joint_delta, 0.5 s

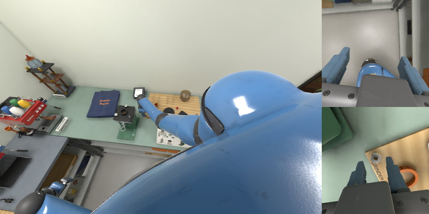R joints 4 31 46 0 -77 -38, 600 -254 862, 0 0 -100, 55 -83 0, 40. L joints 30 -11 129 0 -98 0, 376 387 1025, 29 18 -94, 50 -86 -1, 94. Torso joints 819. Base. Head -38 55. Camera 87 -44 1734, 45 -35 -82, -62 -79 0

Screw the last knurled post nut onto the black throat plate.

R501543367500590500500 B500500500
